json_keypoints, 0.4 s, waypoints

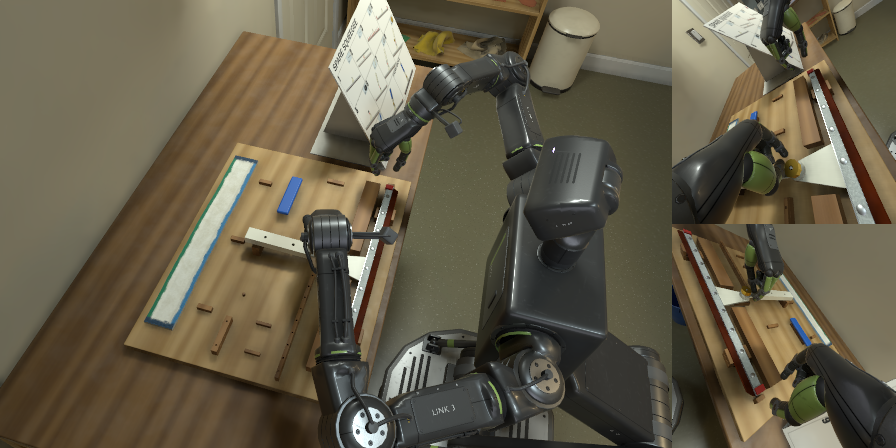R 368 -207 84, -1 1 -100, 84 55 0, 18, tips 15 24 124, 16 70 125, 6 43 74, -10 40 66, -21 39 60. L 431 28 64, 2 -1 -100, -31 95 -1, 0, tips 7 -50 115, 16 -66 125, 6 -44 71, -10 -41 62, -22 -40 56. Base. Camera 289 621 945, 13 -59 -79, -96 -27 4
{"right": {"points": [368.4, -208.0, 204.0, 352.0, -217.2, 84.0, 383.3, -196.6, 84.0], "thumb": [15.1, 24.2, 124.3], "index": [15.6, 70.0, 124.9], "middle": [6.1, 43.5, 73.9], "ring": [-9.9, 40.0, 66.2], "little": [-21.4, 39.2, 59.9]}, "left": {"points": [428.7, 28.3, 183.6, 428.3, 37.1, 63.5, 434.4, 18.1, 63.8], "thumb": [7.0, -49.8, 115.4], "index": [15.6, -66.5, 125.0], "middle": [6.3, -43.8, 71.1], "ring": [-10.0, -40.9, 62.4], "little": [-21.5, -39.6, 56.4]}, "base": [0.0, 0.0, 0.000]}

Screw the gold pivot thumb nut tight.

{"right": {"points": [367.3, -206.8, 205.2, 351.5, -215.9, 85.2, 382.0, -195.8, 85.3], "thumb": [15.2, 24.0, 124.3], "index": [15.5, 69.9, 124.8], "middle": [6.5, 42.9, 74.0], "ring": [-9.9, 40.0, 65.7], "little": [-20.7, 39.3, 58.3]}, "left": {"points": [425.1, 31.8, 179.8, 416.9, 60.8, 59.8, 435.4, 3.9, 59.7], "thumb": [21.8, -0.4, 124.1], "index": [15.3, -69.6, 125.2], "middle": [6.2, -43.8, 73.4], "ring": [-10.0, -40.9, 64.5], "little": [-21.5, -39.5, 58.2]}, "base": [0.4, 0.0, -0.001]}
